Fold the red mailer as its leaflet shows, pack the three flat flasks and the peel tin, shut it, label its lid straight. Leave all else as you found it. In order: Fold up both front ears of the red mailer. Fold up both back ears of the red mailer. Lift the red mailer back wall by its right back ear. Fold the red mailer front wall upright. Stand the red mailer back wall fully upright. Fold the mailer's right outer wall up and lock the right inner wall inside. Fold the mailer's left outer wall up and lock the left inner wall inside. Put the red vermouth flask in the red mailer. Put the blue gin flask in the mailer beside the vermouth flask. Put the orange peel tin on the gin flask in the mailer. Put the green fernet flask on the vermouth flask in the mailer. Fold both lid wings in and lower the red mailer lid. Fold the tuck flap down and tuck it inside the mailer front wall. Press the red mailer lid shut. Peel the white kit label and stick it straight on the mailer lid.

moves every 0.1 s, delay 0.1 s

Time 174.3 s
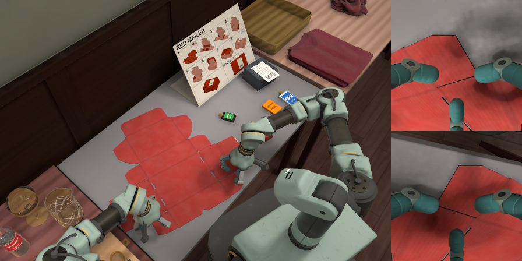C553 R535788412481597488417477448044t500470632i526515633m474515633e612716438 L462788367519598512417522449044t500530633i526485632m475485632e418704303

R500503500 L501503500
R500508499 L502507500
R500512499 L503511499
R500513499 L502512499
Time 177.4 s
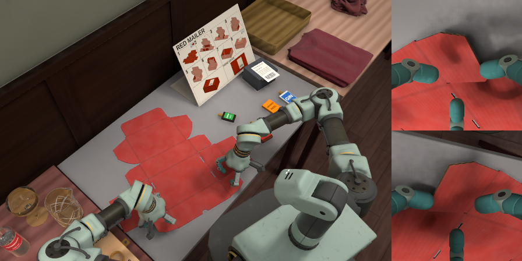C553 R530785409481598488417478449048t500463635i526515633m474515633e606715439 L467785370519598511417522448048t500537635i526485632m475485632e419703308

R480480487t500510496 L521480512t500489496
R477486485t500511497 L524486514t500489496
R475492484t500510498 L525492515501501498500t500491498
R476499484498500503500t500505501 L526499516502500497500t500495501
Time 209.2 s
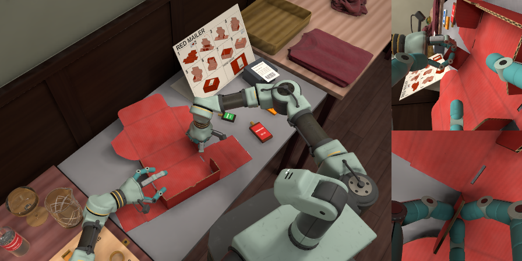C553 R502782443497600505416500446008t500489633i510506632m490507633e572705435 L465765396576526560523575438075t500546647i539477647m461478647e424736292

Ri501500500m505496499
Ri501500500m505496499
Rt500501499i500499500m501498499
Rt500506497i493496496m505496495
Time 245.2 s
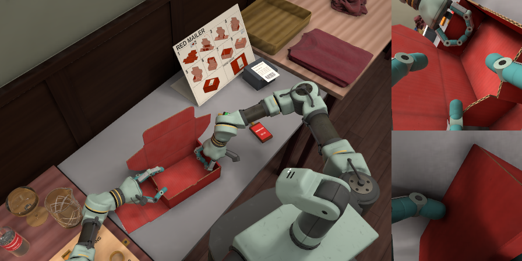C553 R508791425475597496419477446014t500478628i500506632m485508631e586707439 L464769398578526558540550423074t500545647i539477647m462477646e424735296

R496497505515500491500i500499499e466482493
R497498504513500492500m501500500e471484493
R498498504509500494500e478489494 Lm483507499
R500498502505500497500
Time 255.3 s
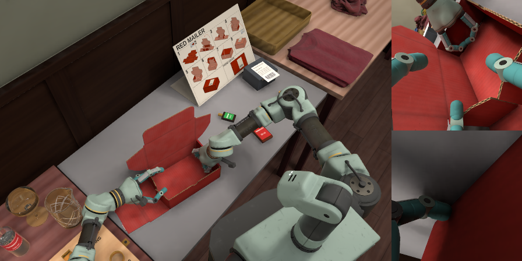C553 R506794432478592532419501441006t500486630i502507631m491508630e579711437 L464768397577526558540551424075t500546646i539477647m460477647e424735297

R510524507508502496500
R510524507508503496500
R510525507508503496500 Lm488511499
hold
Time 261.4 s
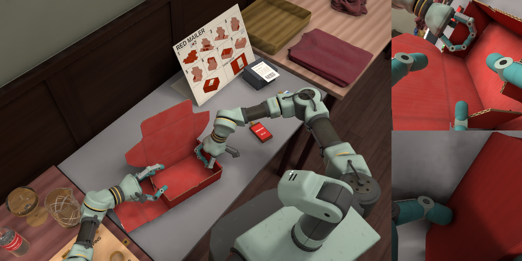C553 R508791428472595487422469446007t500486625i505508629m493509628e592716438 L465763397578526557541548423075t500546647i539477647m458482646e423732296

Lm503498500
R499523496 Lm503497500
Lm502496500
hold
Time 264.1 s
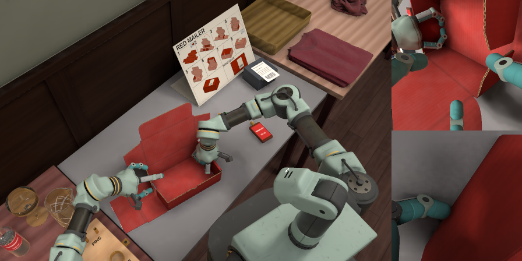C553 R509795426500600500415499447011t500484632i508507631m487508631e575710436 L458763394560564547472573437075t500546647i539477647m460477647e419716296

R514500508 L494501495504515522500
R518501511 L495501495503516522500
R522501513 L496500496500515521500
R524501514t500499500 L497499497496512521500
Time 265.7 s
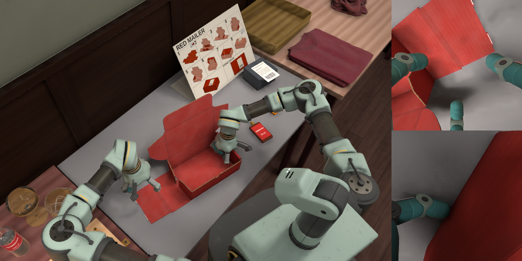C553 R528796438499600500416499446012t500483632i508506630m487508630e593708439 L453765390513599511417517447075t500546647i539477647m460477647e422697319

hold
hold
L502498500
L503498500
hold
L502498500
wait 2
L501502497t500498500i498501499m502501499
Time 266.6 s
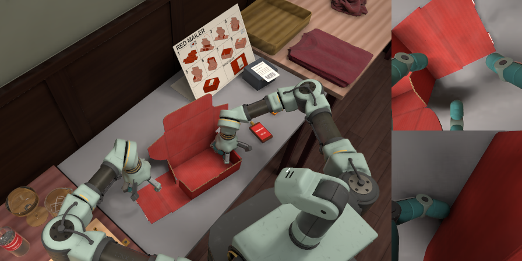C553 R528796438499600500416499446012t500483632i508506630m487508630e593708439 L454764390513599511417517447075t500546647i539477647m460477647e422696319

L501507495500499499500t500492493i491505489m509505489
L501514491500499498500t500488489i490506487m511506487
L501519488500498498500t500488487i490506488m510506488
L501524485501498497500t500492495i499501500m501501500
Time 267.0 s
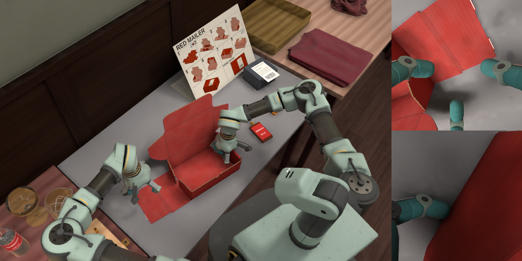C553 R528796438499600500416499446012t500483632i508506630m487508630e593708439 L454769388515598511418519446050t500534636i529484635m471484635e421700316

L500526484501498497500t500495500i493504499m507504499
L499528485t500504502i498501498m502501498
L499528487500499498500t500502498
L499528491500499499500t500499496
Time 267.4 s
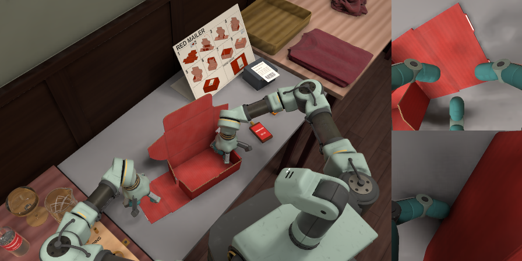C553 R528796438499600500416499446012t500483632i508506630m487508630e593708439 L453779382518598512419522445044t500533636i525486633m475486633e420706310

L498526494t500497497e500511497
L498520497
L499514498
hold
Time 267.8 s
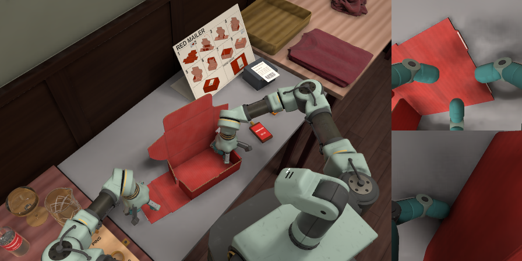C553 R528796438499600500416499446012t500483632i508506630m487508630e593708439 L452788381519597512420522444044t500530633i526485632m474485633e420710310

L501502500
hold
hold
L501503501
L501508501
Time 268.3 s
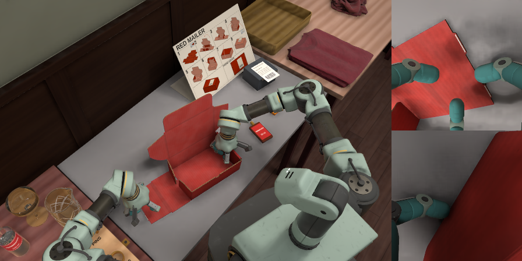C553 R528796438499600500416499446012t500483632i508506630m487508630e593708439 L452789381519598512420522444044t500530633i526485632m474485633e420711310

L501512501501500500500
L501513501
L503510502
L505506503
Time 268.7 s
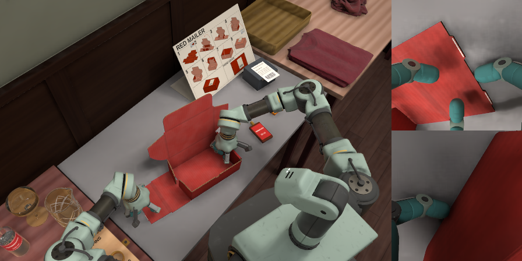C553 R528796438499600500416499446012t500483632i508506630m487508630e593708439 L452793381519597513420523445044t500530633i526485632m474485633e420714310

L506500504
L507498504
L506493504
L505487503
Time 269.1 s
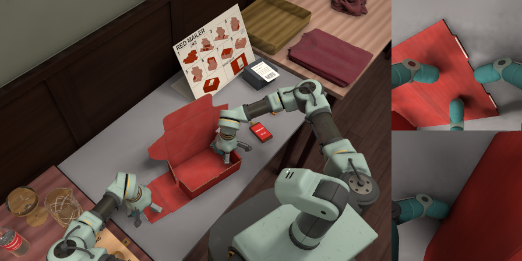C553 R528796438499600500416499446012t500483632i508506630m487508630e593708439 L453794382518597513420522444044t500530633i526485632m474485633e421714312

L505481503
L507478504
L510475506t500497499
Rt500501500 L513474508t500496498
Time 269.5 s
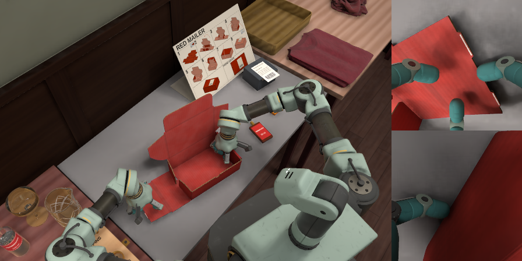C553 R528796438499600500416499446012t500483633i508505630m487507630e593708439 L455787383518597513420522444046t500534634i526485632m474485633e420710312

L516475510t500494498
L519477513
L521480514t500493498
L523483516t500493498
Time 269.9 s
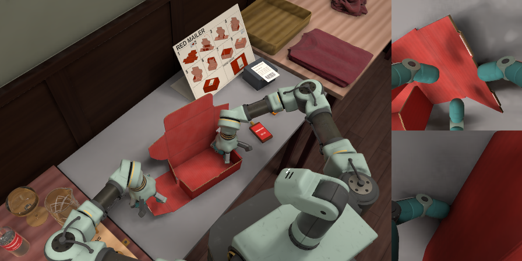C553 R528796438499600500415499447011t500483633i508505630m487506630e593708439 L459779386518598513420522444045t500533633i526485632m474485633e421706317

L525488517t500493499
L525491517
L522495515t500498501
L517497511t500501502
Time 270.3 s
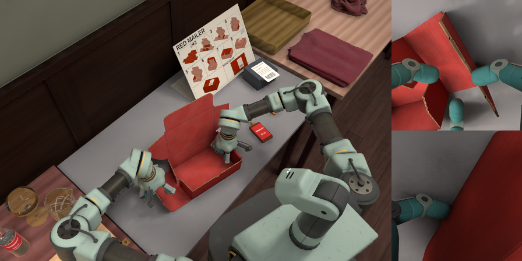C553 R528796438499600500415499447011t500483633i508505630m487507630e593708439 L468775392518597513420522444040t500525630i526485632m474485633e424705325

L509499505t500502502
L499500498t500503502
L486502489t500503502e495499487
L477503482t500503502e492499478
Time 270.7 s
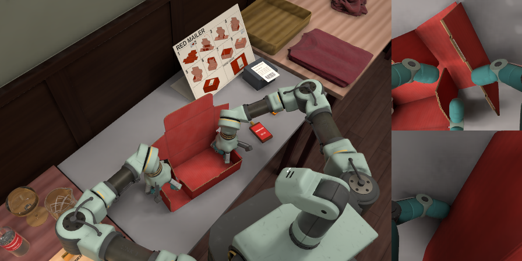C553 R528796438499600500416499447011t500483633i508505630m487507630e593708439 L470774394518597513420522445041t500527631i526485632m474485633e424705325

L471502479t500504502e490498471
L471498478t500503502e491497471
L476490482t500501500
L483485487
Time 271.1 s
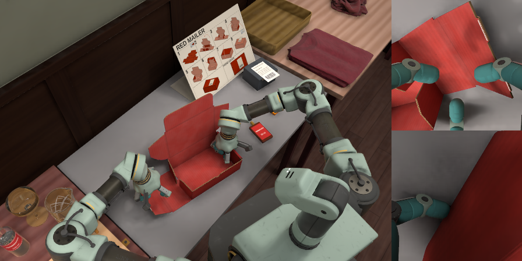C553 R528796438499600500415499447011t500483633i508505630m487507630e593708439 L459775386519597513420523445044t500530634i526485632m474485633e420703314

L491487493
hold
hold
hold
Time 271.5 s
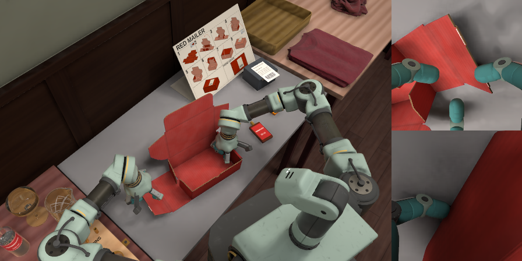C553 R528796438499600500415499447011t500483633i508505630m487507630e593708439 L456771384519597513420523445044t500530633i526485632m474485633e420702311

L495498497499500501500t500503501i503498502m497498502
L489498493499500503500t500506506i511494512m490494512
L480498488498500505500t500513513i511493513m489494513
L474499484498500506500i509495510m491495510
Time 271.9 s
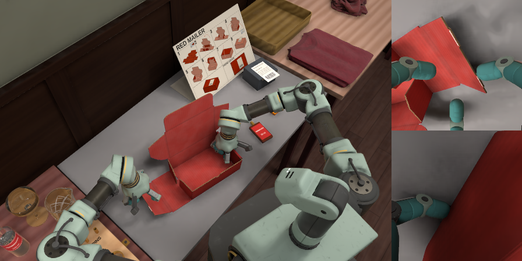C553 R528796438499600500415499447011t500483633i508505630m487507630e593708439 L452771382516598512419520445061t500537640i535480642m466480642e419701309

L472503483497499506500
L475508484497499506500
L482512488497500504500t500501500i500500501
L489512492498500503500
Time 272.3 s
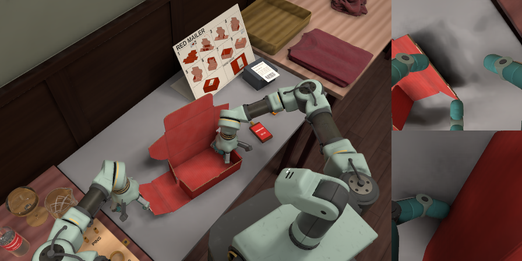C553 R528796438499600500415499447011t500483633i508505630m487507630e593708439 L441774376509599508418512443072t500544646i538478646m462478646e418700304

L495508496
L499503498499500501500
L501500500
hold
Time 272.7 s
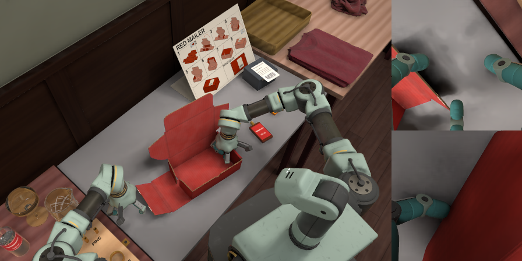C553 R528796438499600500415499447011t500483633i508505630m487507630e593708439 L440776375508599507418510443072t500544646i538478647m462478646e418701304

hold
L501505500
L502513500
L502524500
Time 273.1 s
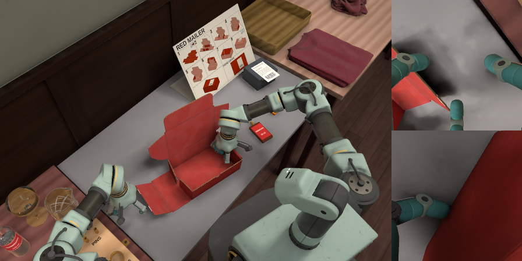C553 R528796438499600500415499447011t500483633i508505630m487507630e593708439 L440778375508599507418510443072t500544646i538478647m462478646e419702305

L503530501
L507528504501500500500
L512520508503500498500
L518505512506500495500e501507504
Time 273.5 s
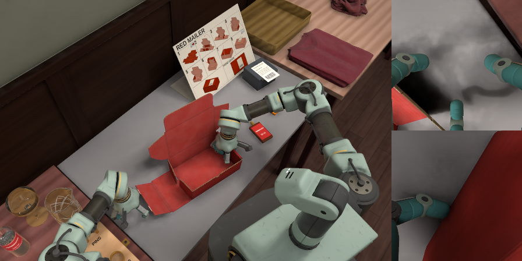C553 R528796438499600500415499447011t500483633i508505630m487507630e593708439 L442789376509599508418512444072t500544646i538478647m462478646e419708307

L522493515510500491500
L525485517512500488500
L527484517514500486500
L527483518516500485500
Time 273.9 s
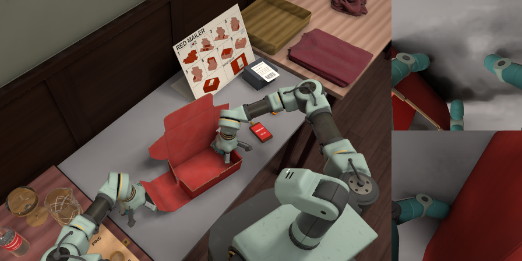C553 R528796438499600500415499447011t500483633i508505630m487507630e593708439 L451785383522595522421531446072t500544646i538478647m462479646e419711305

L527484517517500483500
L526484517519501481500
L525485516521501479500
L524487516522500479500
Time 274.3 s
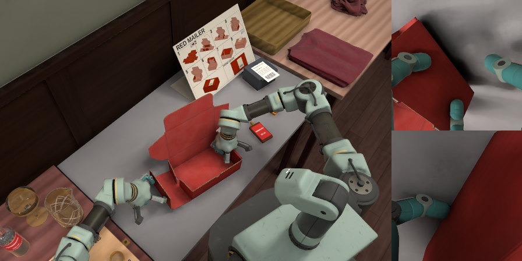C553 R528796438499600500415499447011t500483633i508505630m487507630e593708439 L461779389544580542432560458070t500544646i537481646m462478646e419718298

L524489516522499479500i501496500
L526492517518499483500i501495500
L528495517513499488500i501495500
L530495518505500496500
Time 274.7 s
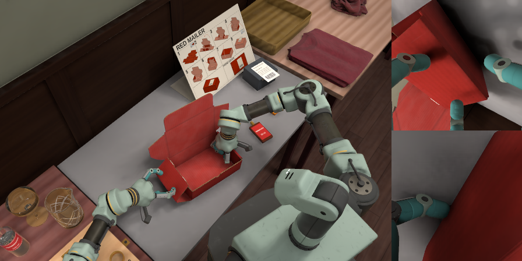C553 R528796438499600500415499447011t500483633i508505630m487507630e593708439 L471775396559556558449582474072t500544646i537477646m462478646e421728294

L530495517497500503500i502499501
L528492517488501512500
L526491516482500518500e500460558
L523492518478500522500
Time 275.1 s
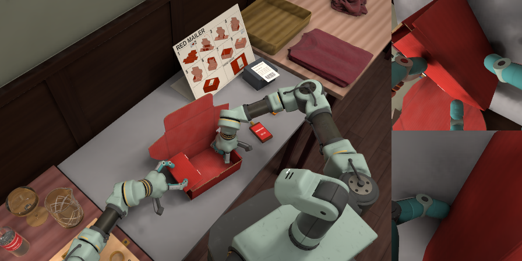C553 R528796438499600500415499447011t500483633i508505630m487507630e593708439 L482772402551571549438569464072t500544646i537474646m462478646e421721308

L522496518477499523500i503503501
L521502517478499522500i503503501
L518507514481499520500i503504501
L512515510485500517500
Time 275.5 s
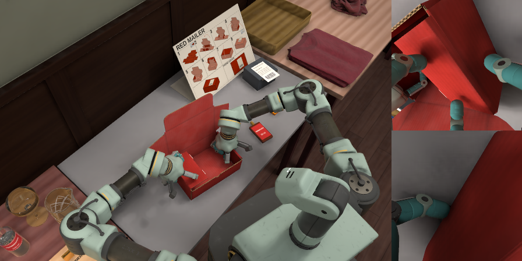C553 R528796438499600500416499447011t500483633i508505630m487507630e593708439 L488774407531590530425542450073t500544646i539476647m462478646e429707334

L507520506488500513500i501503500
L504524503489500512500i500503500
L503524502489500512500i499502500
L503521501490500511500i498502500
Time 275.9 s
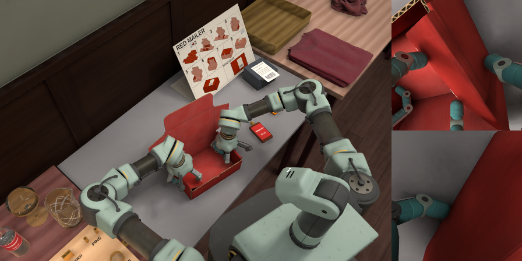C553 R528796438499600500416499447011t500483633i508505630m487507630e593708439 L489782409515598515419521445073t500544646i541478647m462478646e437705348

L502516501492500508500
L501509500495500505500
Li498501499
hold
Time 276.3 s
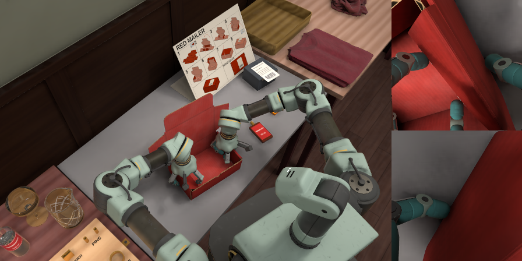C553 R528796438499600500416499446011t500483633i508505630m487507630e593708439 L489787409507599507418510444072t500544646i539479647m462478646e442705353

hold
L499501499t500493493i492504490m508504490
L497503498t500489489i489506486m511506486
L496505497502500498500t500490492i489506488m510506488
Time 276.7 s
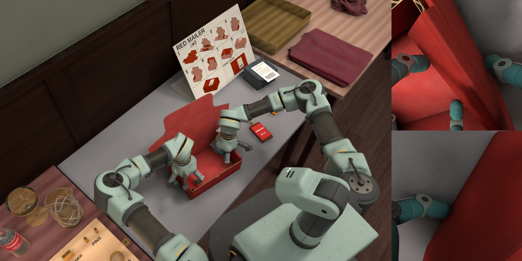C553 R528796438499600500416499446011t500483633i508505630m487507630e593708439 L489788408507599507418510444056t500538639i531481637m471482636e442706353

L496504496504500496500t500499503i489507493m510507494
L496504496506500494500t500506508i490507498m509506498e488508485
L496503496506500494500i491506499m509506499e488509484
L496502496506500494500i489507499m511507499e487508482
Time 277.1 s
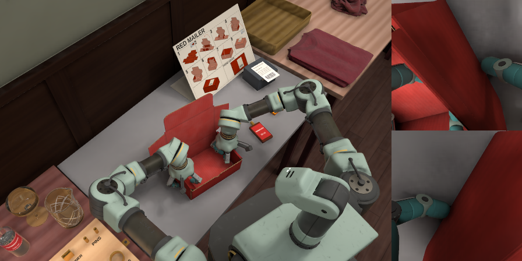C553 R528796438499600500416499446012t500483633i508506630m487507630e593708439 L488789408513598513419519445046t500542646i522487634m479487633e438708348

L495499496506500495500t500501500i489507499m511507499e489509484
L494498495505500495500t500487492i494505496m506504496
L494498495504500496500t500478484i490508490m510507490
L493498494503499496500t500476483i487510486m513510486
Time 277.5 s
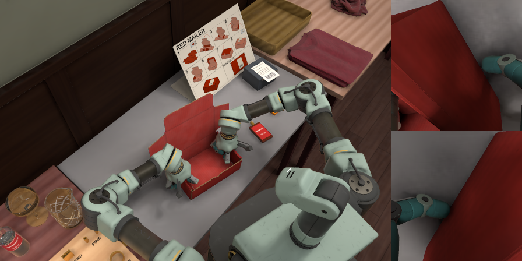C553 R528796438499600500416499446012t500483633i508506630m487508630e593708439 L487789407520596520420528447028t500531639i514489632m486489632e434711342

L493497494503499497500t500486490
Lt500487492i485512490m515512490
L496498497501500499500t500488493m513511493
L497498498501500499500t500488493i488510493
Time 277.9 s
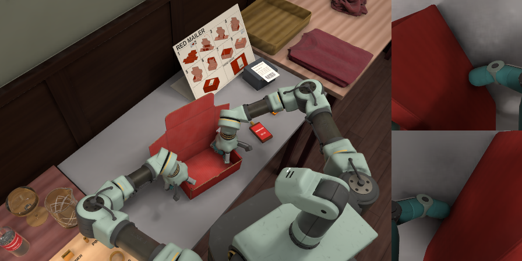C553 R528796438499600500416499446012t500483633i508506630m487508630e593708439 L485789406522595522421531447010t500521631i506494628m494494629e432712339

Lt500488494i488509492m513509492
Lt500488494i486510490m514510490
Lt500488494m514510488
Li486510488m514510487
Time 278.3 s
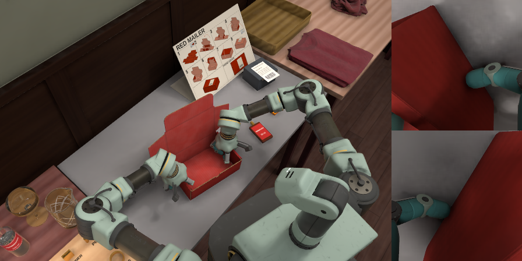C553 R528796438499600500416499446012t500483633i508506630m487508630e593708439 L485789406523595523421532447008t500520631i506495631m494495631e431712338

hold
L500502499
L500506499
L501511499t500489494i487509488m513509488
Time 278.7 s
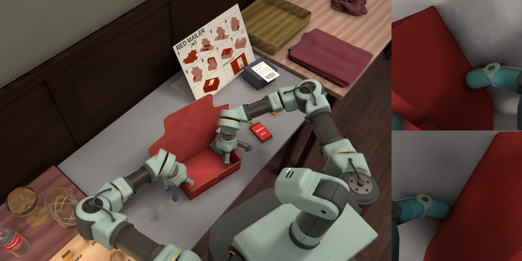C553 R528796438499600500416499446012t500483633i508506630m487508630e593708439 L484789406523595523421532447007t500519630i506495631m494495631e431713338

L501515499
Rm499501502 L501519500i487509488m514509488
L501522499
L501523499
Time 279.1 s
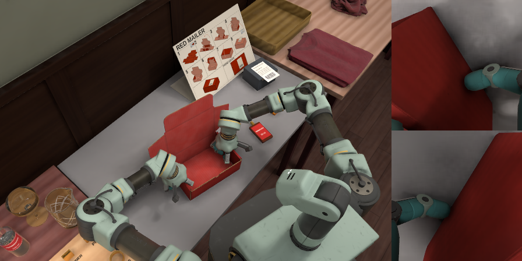C553 R528796438499600500416499446012t500483633i508506630m487508631e593708439 L484791406522595523421531447006t500518627i505495630m494495630e432714339

L501524499
hold
hold
L502517499t500492501i486510488
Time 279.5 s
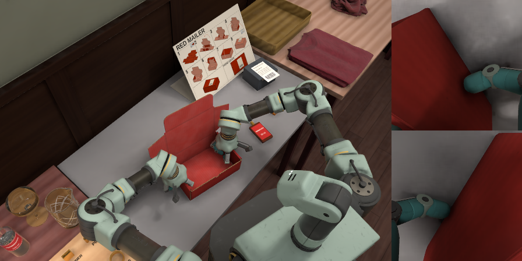C553 R528796438499600500416499447012t500483633i508506630m487508631e592708439 L484791406521595522421530446006t500517625i506495630m494495631e432714339

L502510499
L502504499
L502500500
L502499500
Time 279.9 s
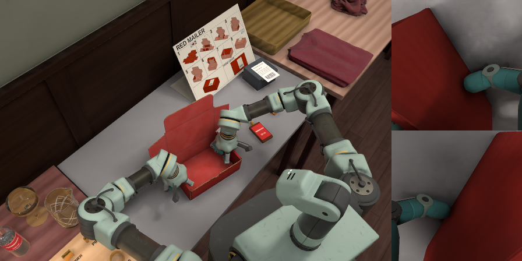C553 R528796438499600500415499447012t500483633i508506630m487508630e593708439 L484791406521595522421530446006t500518626i505495631m494495631e432713339

hold
hold
hold
R502502496500499499500i501500501m499500501 L501501500500501499500t500494499i491506492m509506492
R502500492500497499500i500500501m500500501 L501501501498501501500t500499500i498501499m502501499
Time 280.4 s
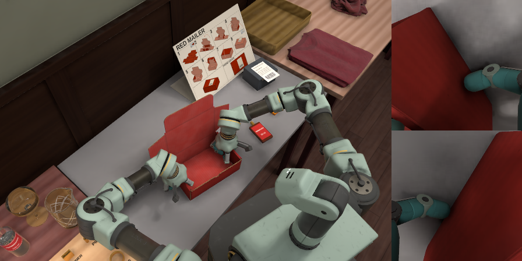C553 R528796438499600500416499446012t500483633i508506630m487508630e593708439 L484791406521595522421530446006t500518627i505495631m494495631e432713339

R501499491t500499500i501501500m499501500 L501500501497501502500t500501500i501500500m499500500
R500497493t500497500i503502500m498502500 L502499501497501502500t500503500i502499500m498499500
R499495496499499501500t500496499i505502500m496503500 L503498500497501502500t500504500i503498499m497498499
R498490498499500502500t500494500i509504501m494504501 L503494500497500503500t500506502i507496500m493496500
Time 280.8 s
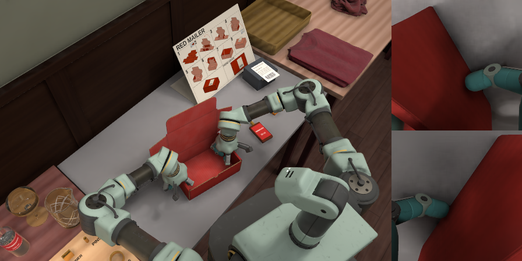C553 R528795436500600499417500444016t500480633i509507630m486508630e593708439 L484791406518597518420525446010t500520627i507495632m492495632e434712342

R499481498499500504500t500488500i514507502m489507502 L503487500496500504500t500513508i517491501m483491501
R500471498498500505500t500490501i513507502m491505502 L503478501495500505500t500512508i516492501m484492501e510476517
R500462498497500507500t500495500 L503470501494500506500t500507504i512494501e510471516
R500457500497500507500i505502501e511489502 L502465500494500506500t500500499m494497500e510469515
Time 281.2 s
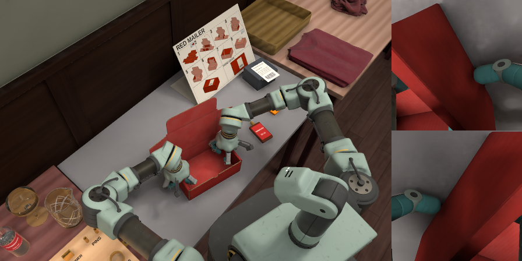C553 R527788435495600497417494444040t500469633i522514632m476514632e597704440 L485786406513598513418518445040t500533634i522487632m478487632e437704347

R501455500t500501499e512476500 L500461499495500505500t500497498i503499500e507481509
R504458500500500499500m499501500 L499461496496500505500t500497499e506470505
R510464496502500496500 L499465488495500505500i501500500e506469504
R517470492503500493500 L500469480495500505500e504467500
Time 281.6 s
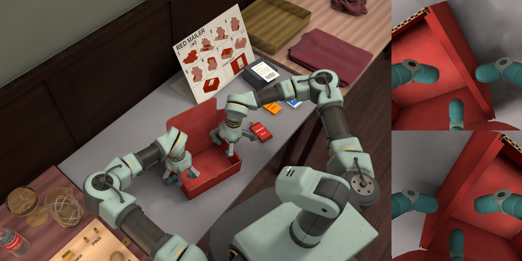C553 R528772436491600496418490444043t500470632i525515633m475515632e601694440 L485772406506600507417509444044t500530633i526485632m474485632e439693349

R526479488503500493500 L501479472495500505500
R528488487502500494500 L502488469496500504500
R520494490 L501494477
hold
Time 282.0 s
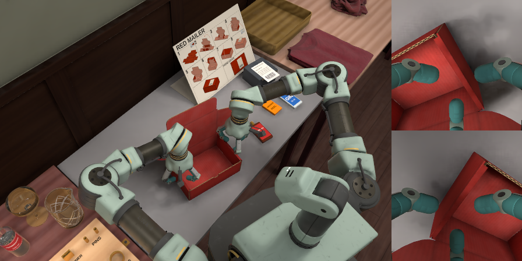C553 R538765431499600499417499444044t500470632i526515633m474515632e606688439 L485765395500600501417500444044t500530633i526485632m474485633e438686346

R502499499
hold
hold
hold
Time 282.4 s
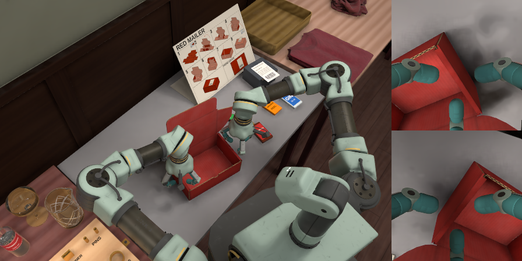C553 R538765431499600499417499444044t500470632i526515633m474515632e606688439 L484765395500600500417500444044t500530633i526485632m474485633e438686346

L501499498
R500498497501500500500
hold
hold
